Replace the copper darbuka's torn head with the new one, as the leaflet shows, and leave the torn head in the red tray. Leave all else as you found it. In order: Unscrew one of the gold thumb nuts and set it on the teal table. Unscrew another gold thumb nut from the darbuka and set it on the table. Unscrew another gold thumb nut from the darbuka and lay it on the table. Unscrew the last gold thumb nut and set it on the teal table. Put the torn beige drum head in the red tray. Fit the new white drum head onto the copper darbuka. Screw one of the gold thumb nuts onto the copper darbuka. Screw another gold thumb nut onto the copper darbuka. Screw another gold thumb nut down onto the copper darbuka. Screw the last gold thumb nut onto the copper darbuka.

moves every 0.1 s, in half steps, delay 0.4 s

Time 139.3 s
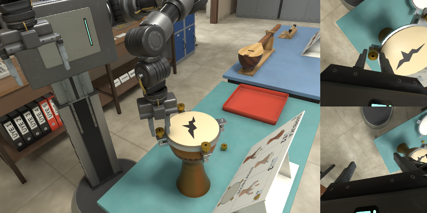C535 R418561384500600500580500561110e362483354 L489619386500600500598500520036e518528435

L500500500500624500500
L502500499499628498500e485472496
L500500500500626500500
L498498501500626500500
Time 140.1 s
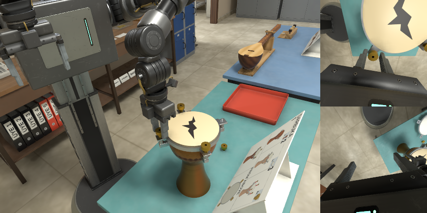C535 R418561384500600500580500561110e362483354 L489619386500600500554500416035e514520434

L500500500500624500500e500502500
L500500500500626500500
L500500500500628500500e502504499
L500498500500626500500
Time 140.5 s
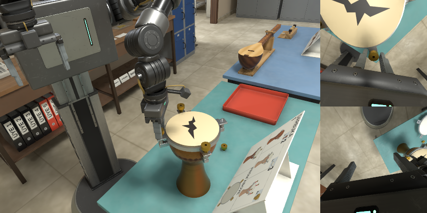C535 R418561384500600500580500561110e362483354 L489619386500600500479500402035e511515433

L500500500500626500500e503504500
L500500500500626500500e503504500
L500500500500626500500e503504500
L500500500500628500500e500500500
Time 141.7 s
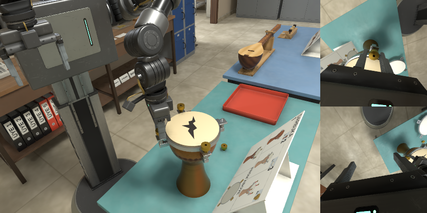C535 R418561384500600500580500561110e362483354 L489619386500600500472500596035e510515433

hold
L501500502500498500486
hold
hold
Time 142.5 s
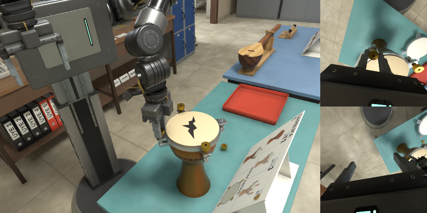C535 R418561384500600500580500561110e362483354 L489619386500600500538500592026e508512433

L500500500500380500500
L500500500500374500500
L500500500500374500500
L500500500500374500500
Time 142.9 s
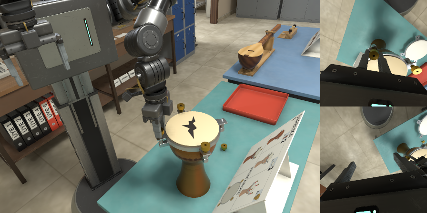C535 R418561384500600500580500561110e362483354 L489619386500600500526500596026e508513433

L500500500500372500500
L500500500500374500500
L502500499500374500500e512522503
L502500499500372500500
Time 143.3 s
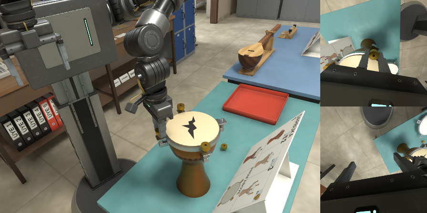C535 R418561384500600500580500561110e362483354 L489619386500600500445500583026e513519434

L501500502500374500500
L501500502500374500500e507514502
L502500503500376500500e501500502
L504500502500374500500
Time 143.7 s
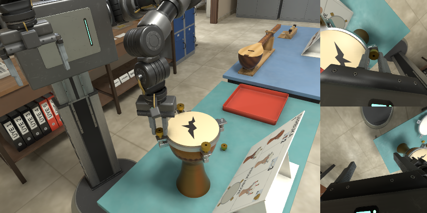C535 R418561384500600500580500561110e362483354 L488619386500600500402500520026e516524434

L502500503500374500500e500498500
L504500502500372500500
L504502502502372499500e497494500
L504502502502374499500e500500500
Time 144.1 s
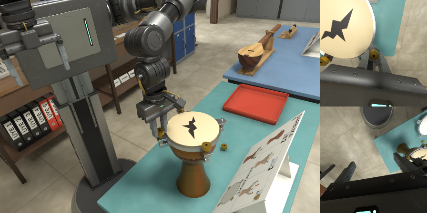C535 R417561384500600500580500561110e362483354 L488619385499600500422500437026e517527434

L502502503502374499500e496496498
L502502503500372500500e500498500
L504502502500374500500
L504500502500376500500e500498500
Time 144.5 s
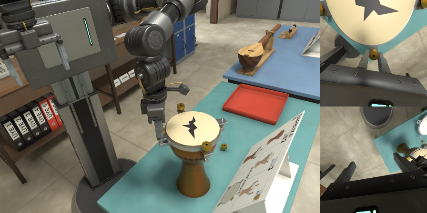C535 R417561384500600500580500561110e362483354 L488619385499600500511500401026e518528435

L504500502502374499500
L502500503502382499500e496496498
L502500503500422500500
L502496503e496482501
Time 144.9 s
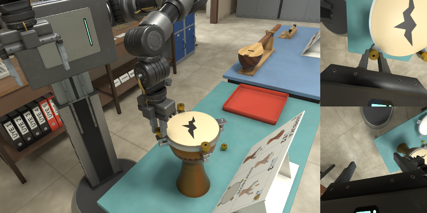C535 R417561384500600500580500561110e362483354 L488619385499600499577500436026e518528435

L502494503
L501492502
L503490500
L503486500
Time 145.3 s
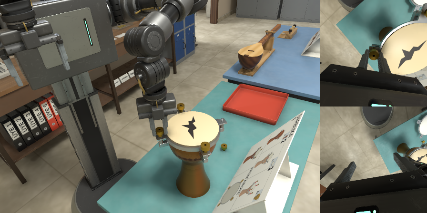C535 R417561384500600500580500561110e362483354 L488619385500600500598500518026e517528435

hold
hold
hold
hold
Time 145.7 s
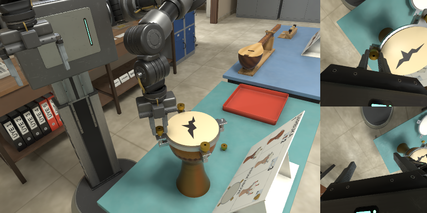C535 R417561384500600500580500561110e362483354 L488618386500600499598500520025e517526435

L500476500
L502454503500502500500
L519446513500514500500
L540456530503532500500
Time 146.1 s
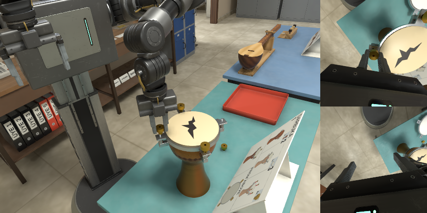C535 R418561384500600500580500561110e362483354 L489617386500600500598500520025e517525435

L570474551502556499500e539466560
L594490567500574500500e554472580
L609500577500586500500e559480591
L613500579501588502500e555486591
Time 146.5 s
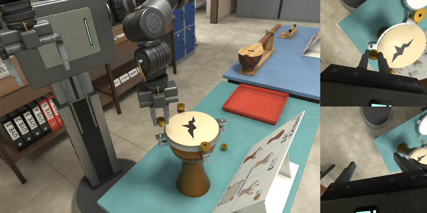C535 R418561384500600500580500561110e362483354 L490610387500600500599500517025e518520437

L613506579502588499500e549492590
L610512578502586499500e542498588
L605526575499580498500e543522582
L603544573500572500500e543538578
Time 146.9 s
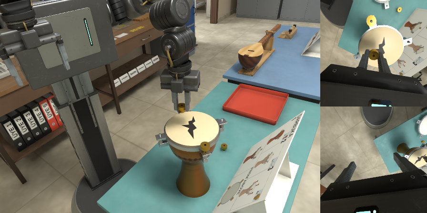C535 R418561384500600500580500561110e362483354 L507607399500600500595500470025e528515452

L598566569502560499500e541562566
L591582562500548497500e535568554
L578596555499536498500e530582545
L567606547499524498500e523582535
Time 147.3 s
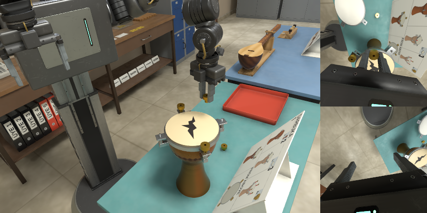C535 R417561384500600500580500561110e362483354 L532610416500600500557500418025e537515470

L555618541500512500500e515580517
L549622533499506498500e510584510
L544624530e506590505
L544626530
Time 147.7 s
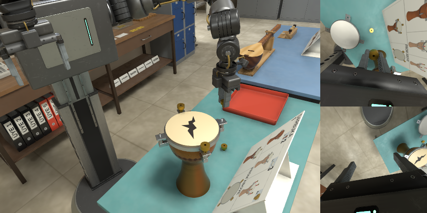C535 R418561384500600500580500561110e362483354 L550628428499600500529500404025e545529482

L541628529
L538626524
L523620515
L513612508
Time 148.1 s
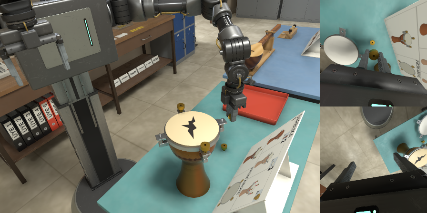C535 R418561384500600500580500561110e362483354 L559649435500600500524500403025e547546484

L503586500
L499562496
L498540494
L496530498
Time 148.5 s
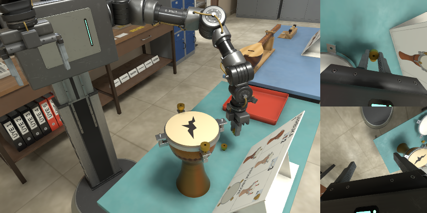C535 R418561384500600500580500561110e362483354 L567678440500600500525500403025e545564481

L496516498
hold
hold
L500500500
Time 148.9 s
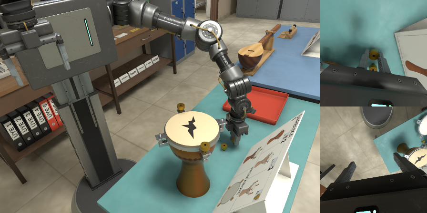C535 R418561384500600500580500561110e362483354 L567689441500600500525500403025e541575476

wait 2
L500500500502500499519
hold
L500500500500500500500
hold
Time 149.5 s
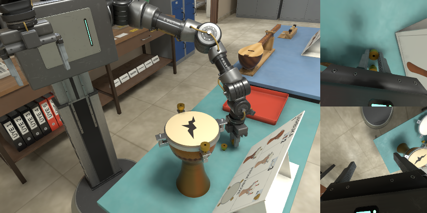C535 R418561384500600500580500561110e362483354 L567691440500600499525499403025e540577476

hold
hold
L500486500
L500464500
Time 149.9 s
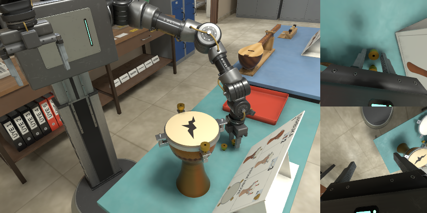C535 R418561384500600500580500561110e362483354 L567691440500600500525500403045e540577475

L497432500500506500500
L492404499501516502500
L482388493500540500500
L469388488500570500500e521418529
L457394485501594502500
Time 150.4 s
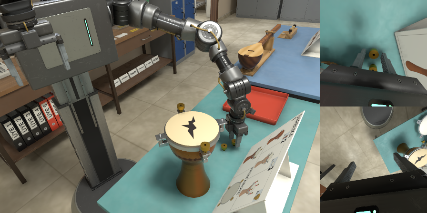C535 R418561384500600500580500561110e362483354 L567688440500600500525500403044e541575477

L454404482501602502500
L453412483503606500500e504444509
L454414484503604500500e503444508
L454414484501604502500
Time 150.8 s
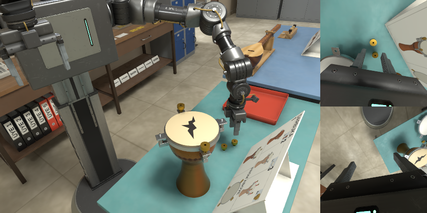C535 R418561384500600500580500561110e362483354 L564668439501600499498499400044e546558484

L454414482501604502500
L453418483501604502500e496450501
L452416478500604500500e494454499
L451418481500604500500e491450494
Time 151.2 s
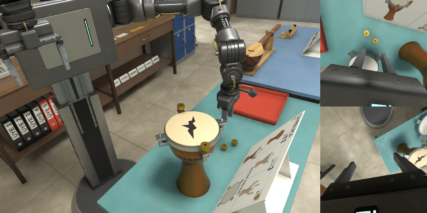C535 R418561384500600500580500561110e362483354 L555651436501600500439500421044e547546486

L451420481501604502500
L449426481501604502500
L445430479501602502500
L442436478500602500500
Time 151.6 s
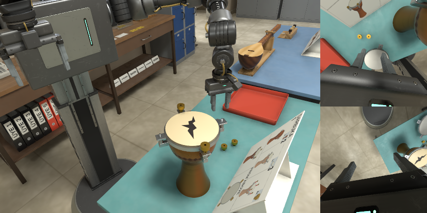C535 R418561384500600500580500561110e362483354 L545632432501600500400501490044e547534487

L441444477500602500500e477450469
L439456478503594500500
L442470478503582500500
L446484480501572502500
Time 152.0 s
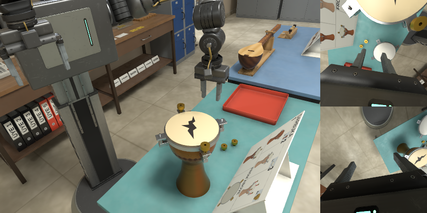C535 R418561384500600500580500561110e362483354 L535617428500600499420500559044e544523484

L447494479498566501500
L445504479498562501500
L440516479500564500500
L453526483500552500500e484506455
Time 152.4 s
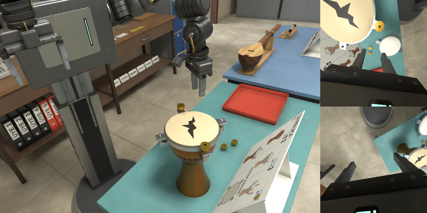C535 R418561384500600500580500561110e362483354 L522607424500600500473500596044e540515478

L473536490500528500500e492514469
L493534498
hold
hold
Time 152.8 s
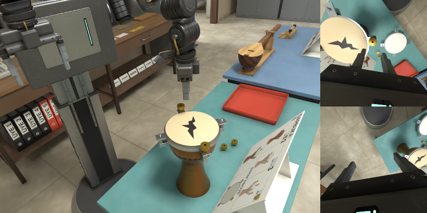C535 R418561384500600500580500561110e362483354 L511608420500600500519500598044e536514470

L500500500500500500500
hold
L497502500
L496512501
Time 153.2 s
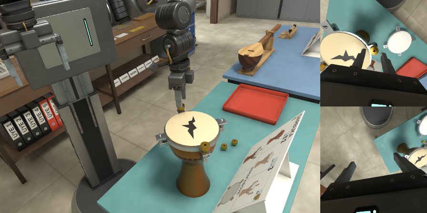C535 R417561384500600500580500561110e362483354 L508614418500600500531500595044e536516466

L495524504
L497530502
L498528501500500500476
L500518500
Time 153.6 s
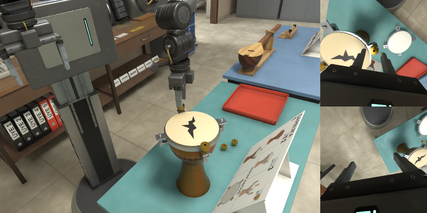C535 R418561384500600500580500561110e362483354 L508614419500600500531500595044e536516465

L500508500
hold
hold
hold
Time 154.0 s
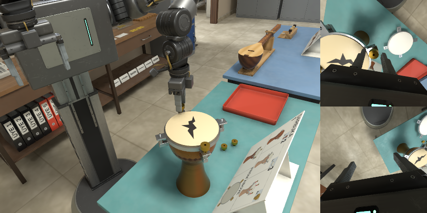C535 R418561384500600500580500561110e362483354 L507618419500600500531500595044e536520464

L500500500500492500500
L500500500500452500500
L500500500500406500500
L500500500498380501500e504506505
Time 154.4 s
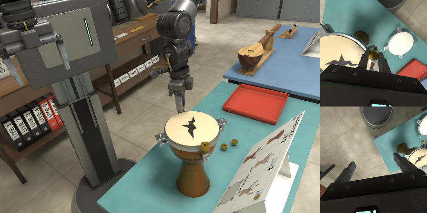C535 R418561384500600500580500561110e362483354 L507620419500600500531500595027e536521463

L500500500498374501500
L500500500500374500500
L500500500500372500500
L500500500500372500500
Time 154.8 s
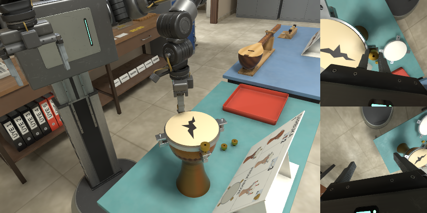C535 R418561384500600500580500561110e362483354 L507620419500600500500500600026e537522464

L499500498500372500500e503508500
L499500498500374500500
L500500500500374500500
L500500500500374500500e501506502
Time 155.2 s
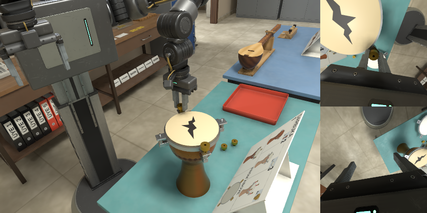C535 R418561384500600500580500561110e362483354 L507620419500600500423500564025e538524464

L500500500500374500500
L500500500500372500500
L500500500500374500500
L500500500500374500500e498492497
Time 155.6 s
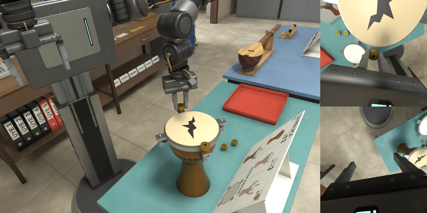C535 R418561384500600500580500561110e362483354 L507620419500600500405500470025e538526465

L500500500500374500500e494484495
L500500500500374500500
L500500500500374500500
L500500500500374500500e504508502
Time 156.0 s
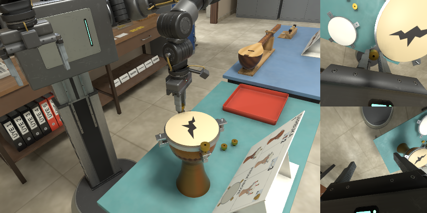C535 R418561384500600500580500561110e362483354 L507620419500600500463500407025e539528465

L500500500500374500500
L500500500500374500500e495488496
L500500500500372500500e497486500
L500500500500374500500
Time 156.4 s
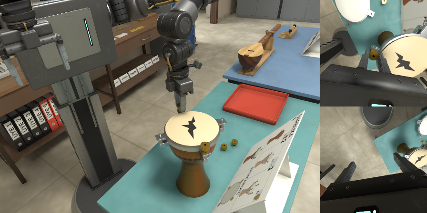C535 R418561384500600500580500561110e362483354 L507620419500600500549500413025e539527465

L500500500500382500510e500504500
L500500500500424500500
L500500500500468500500
hold
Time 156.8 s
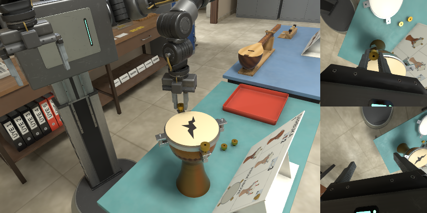C535 R418561384500600500580500561110e362483354 L507620419500600500596500471025e538526465

L498500501500508500500
L500500500500550500500
L500500500500596500500
L500500500500620500500e495486496
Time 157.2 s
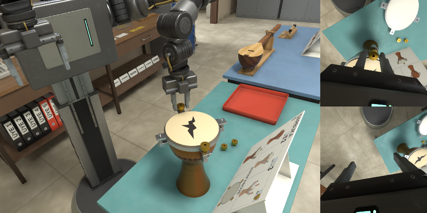C535 R418561384500600500580500561110e362483354 L507620419500600500596500527035e538527465

L498500501500626500500
L500498500500626500500
L500498500500626500500
L500500500500626500500e495488496
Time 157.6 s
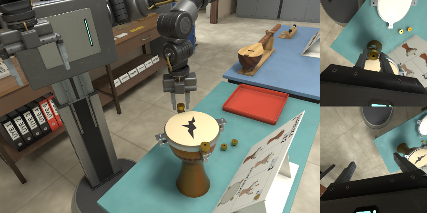C535 R418561384500600500580500561110e362483354 L507620419500600500600500496035e538527465

L501500502500626500500
L500500500500626500500
L500500500499626498500e495488496
L500500500499626498500
